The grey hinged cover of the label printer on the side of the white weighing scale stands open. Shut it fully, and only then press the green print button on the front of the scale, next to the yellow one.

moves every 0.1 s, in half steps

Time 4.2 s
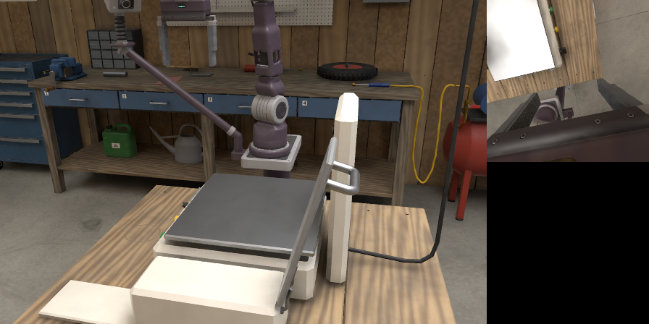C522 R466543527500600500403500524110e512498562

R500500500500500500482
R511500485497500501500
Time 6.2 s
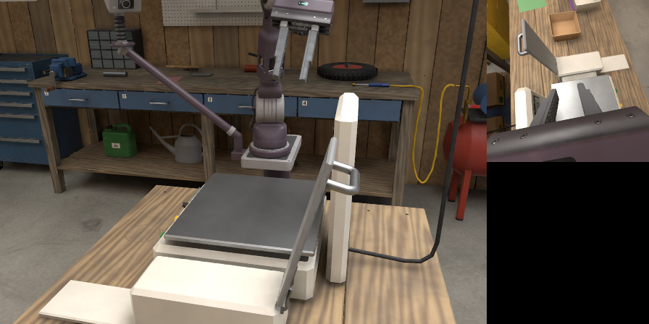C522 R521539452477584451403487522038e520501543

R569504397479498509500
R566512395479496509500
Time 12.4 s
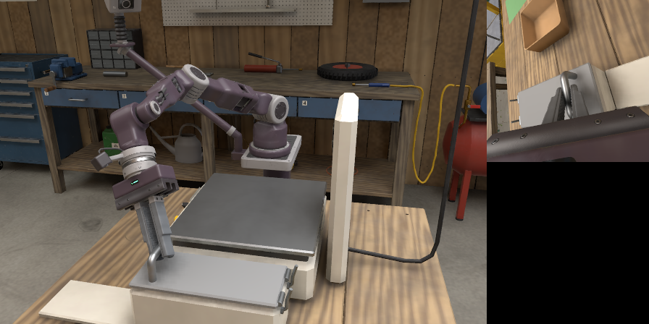C522 R463608412528577443415547521013e467551508

hold
R501506498
R500500500501498503516
hold
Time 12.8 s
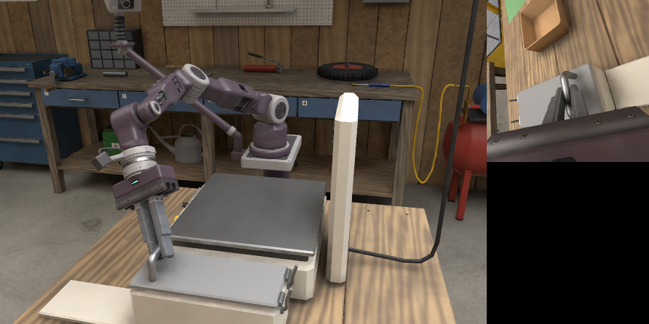C522 R463608412528577443414547522013e467551508

hold
hold
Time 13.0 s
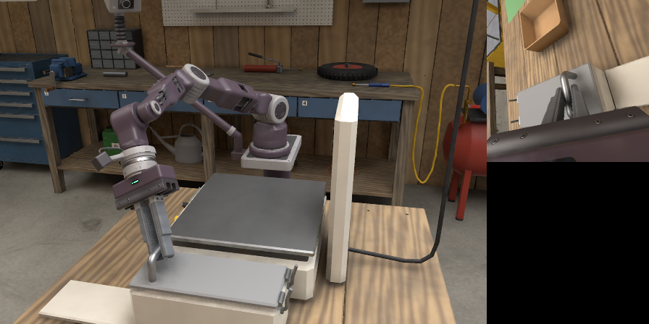C522 R463608412528577443414547521026e468551508

hold
hold
R498496503
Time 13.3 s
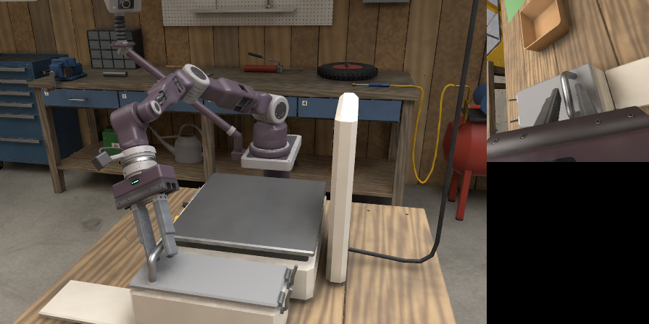C522 R463608412528577443414546521029e468551508

R493478517
R483458534500500500495
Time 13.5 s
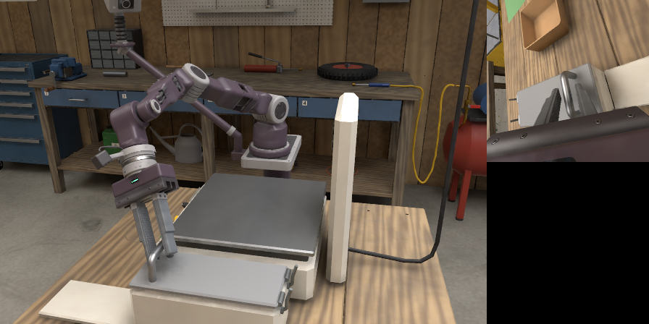C522 R463607412528577443414546521029e467550509

R471456557504498498500
R459470578506496494487
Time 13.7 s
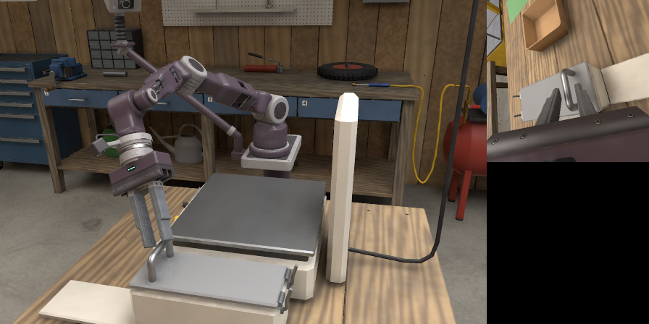C522 R461602417528578444414546521024e465545513

R451502592508494491500
R446530598510492487493
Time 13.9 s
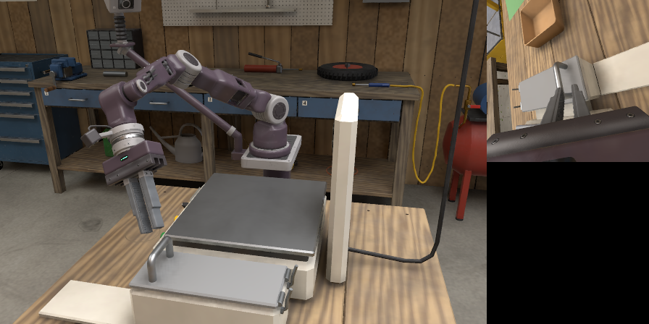C522 R457600423530578445414547521016e461543519

R446550601512492484500
R445556602512490484500
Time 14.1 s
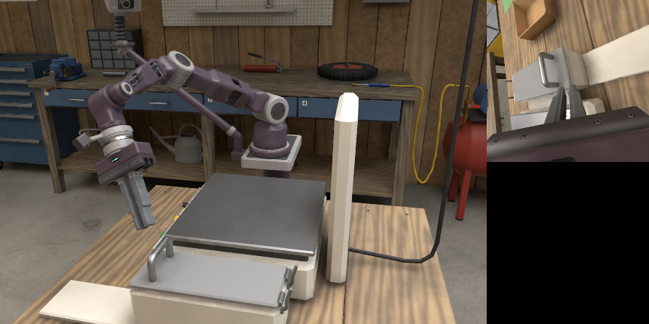C522 R451605435536578449417551520009e456545524

R453558600512490484500
R460562597512490484491e453552542
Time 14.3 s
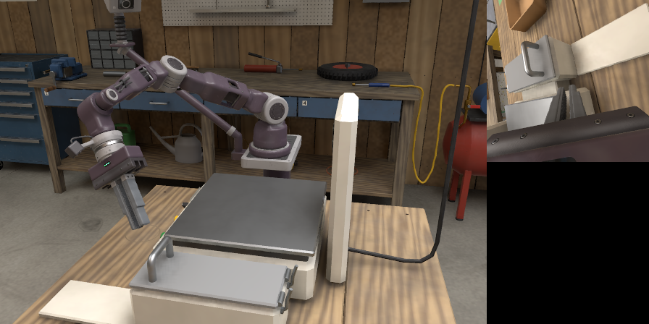C522 R447609442540578452418554519009e451549529

R477570591513490482500
R490574585512490484500
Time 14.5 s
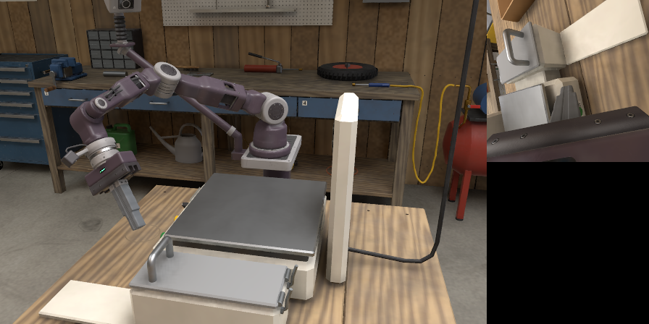C522 R443616453547577457421559519000e447554533

R512574572511490485500
R526566554510490487500
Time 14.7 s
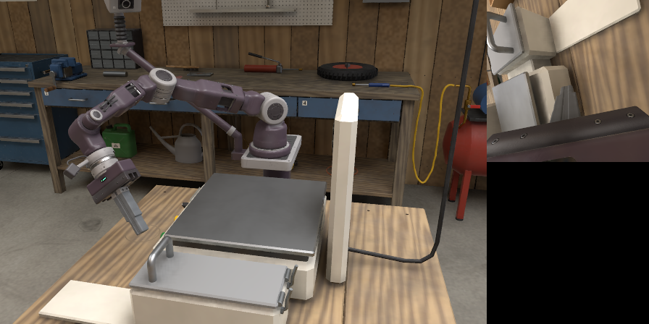C522 R443623460552576461424562518000e444557536

R536548530e497504505
R538524510e508484493
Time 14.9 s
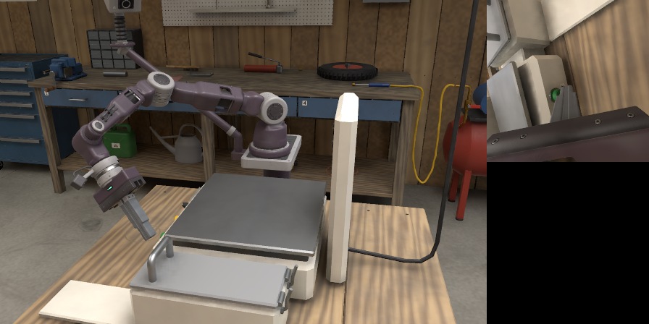C522 R447629464556575464426564518000e443559537

R536506498e513472489
R531500495e512478491
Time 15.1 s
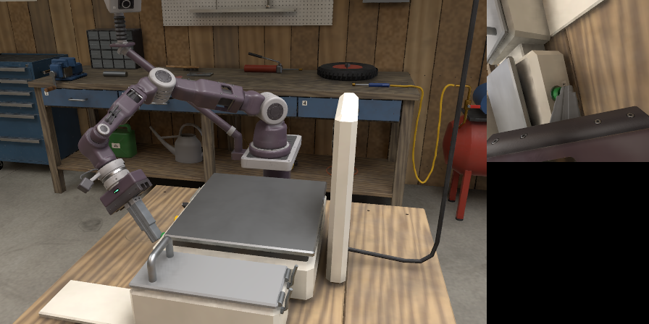C522 R450630464556575464426564518000e444556537

R518500497
hold
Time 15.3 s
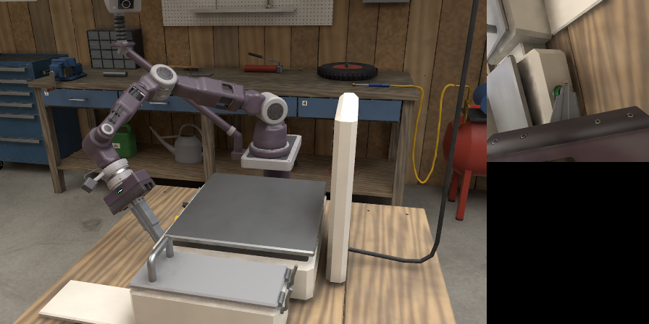C522 R452630463555575464425564518000e445554536

R510500499501498498500
hold
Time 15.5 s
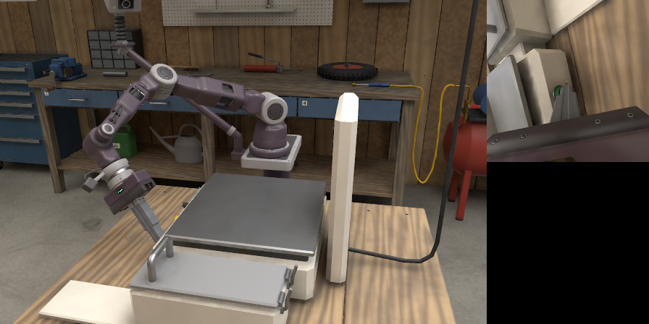C522 R452630463555575464425564518000e445554536

hold
R485494505501500498510
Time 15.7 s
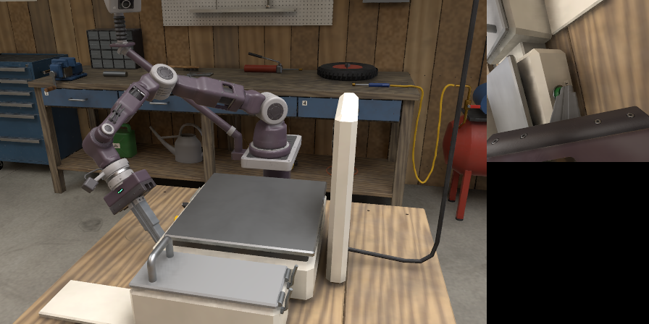C522 R452630463555575464425563518000e445554536

R463484511500500500540
R450454519502500508540
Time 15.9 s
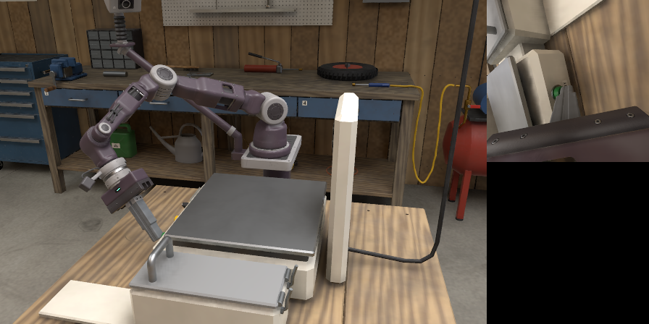C522 R449629464555575465425564519006e445555536

R453428526504498516540
R462408529506500522540e534420506
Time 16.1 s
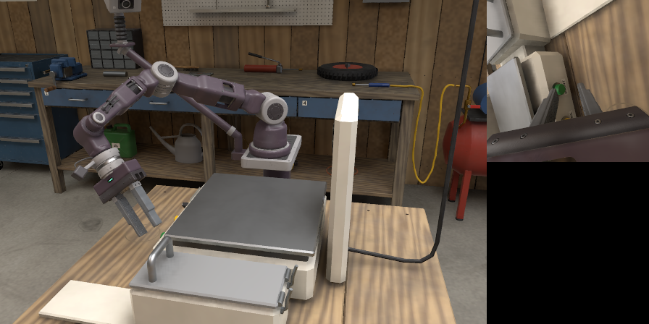C522 R445625466553577465423561519038e446551537

R470406529508500523540e544414504
R477420524505500519523e539428504
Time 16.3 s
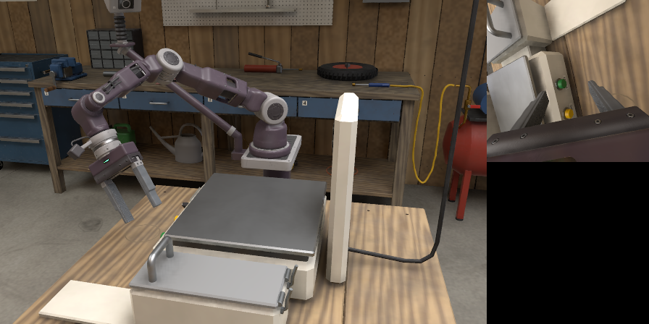C522 R441613469545583467418553520086e450543538

R484442516504500514500e527454506
R492468509502500508500e513478505
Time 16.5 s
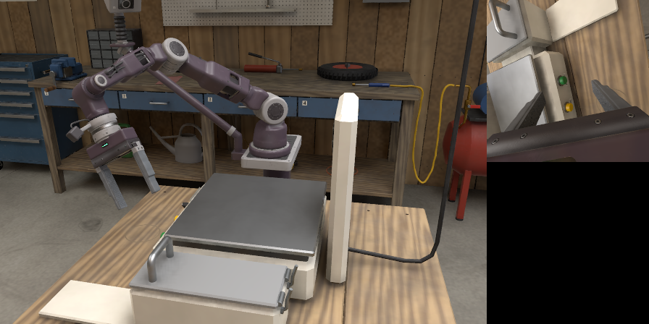C522 R439607471541585468415549521090e453538538

Re506492501
hold
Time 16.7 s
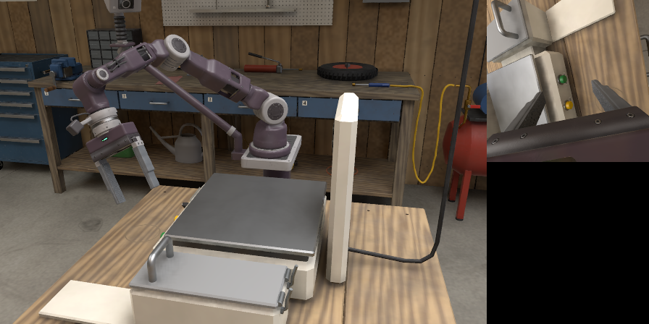C522 R439605472539586469414547521090e453536539

hold
hold
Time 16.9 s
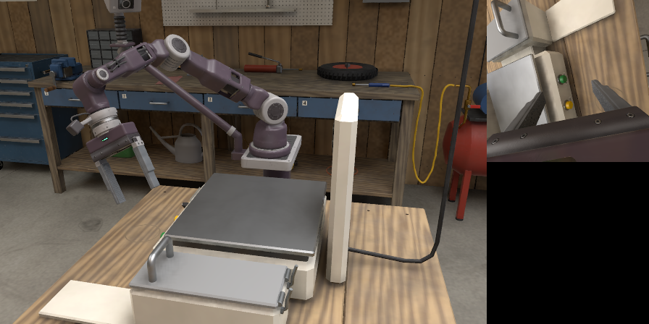C522 R439606472540586469414547521090e453536538

hold
hold
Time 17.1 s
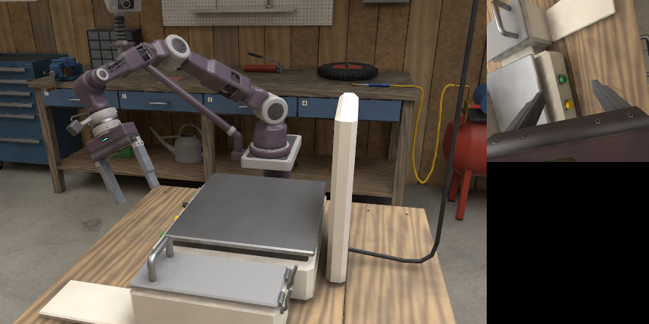C522 R439606472540586469414547521090e453536538

hold
hold
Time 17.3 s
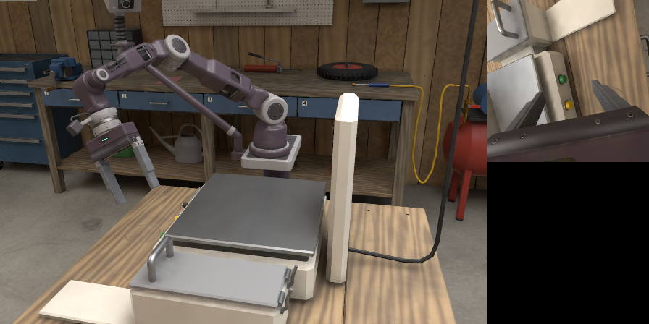C522 R439606472540586469414547521090e453536538

hold
hold
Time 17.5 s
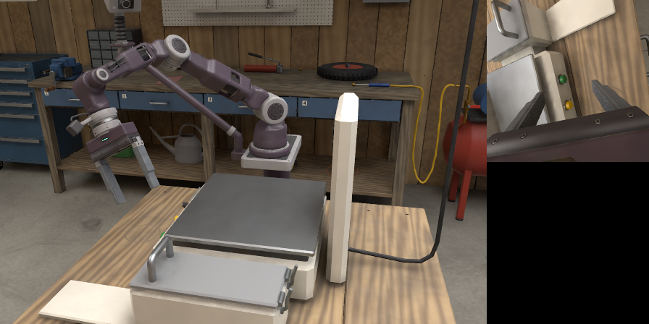C522 R439606472540586469414547521090e453536538

done
